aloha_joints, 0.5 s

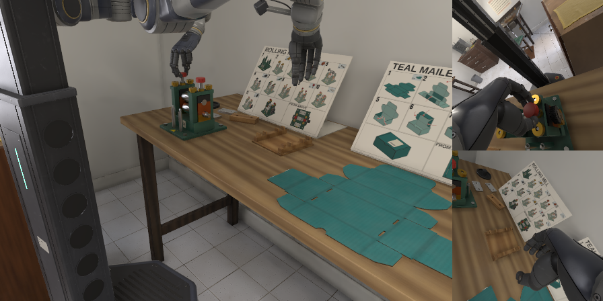R joints 107 101 -88 115 110 -51 -16, 375 -373 247, 0 0 -100, 94 35 0, 44, tips 15 17 124, 22 76 126, 4 76 126, -13 76 121, -27 78 109. L joints 18 89 -91 65 120 -111 -125, 439 97 199, 0 0 -100, 100 6 0, 24, tips 16 -26 124, 24 -66 125, 6 -66 126, -10 -43 56, -22 -42 51. Torso joints 577. Base. Camera -405 -717 411, 74 54 -41, 59 -81 0
[0.315, 1.557, -1.592, 1.128, 2.088, -1.944, -2.173, 0.25, 0.016, -0.026, 0.124, 0.024, -0.066, 0.125, 0.006, -0.066, 0.126, -0.010, -0.043, 0.056, -0.022, -0.042, 0.051, 1.860, 1.762, -1.540, 2.000, 1.924, -0.889, -0.284, 0.45, 0.015, 0.017, 0.124, 0.022, 0.076, 0.126, 0.004, 0.076, 0.126, -0.013, 0.076, 0.121, -0.027, 0.078, 0.109, 0.577, 0.000, 0.000, 0.000]

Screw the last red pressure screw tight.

[0.436, 1.515, -1.533, 1.208, 2.114, -1.802, -1.864, 0.37, 0.016, -0.020, 0.125, 0.025, -0.072, 0.126, 0.006, -0.072, 0.126, -0.011, -0.043, 0.056, -0.022, -0.042, 0.051, 1.859, 1.762, -1.542, 2.001, 1.922, -0.887, -0.282, 0.45, 0.015, 0.017, 0.124, 0.021, 0.077, 0.126, 0.004, 0.076, 0.126, -0.013, 0.076, 0.121, -0.027, 0.078, 0.109, 0.578, 0.000, 0.000, 0.000]
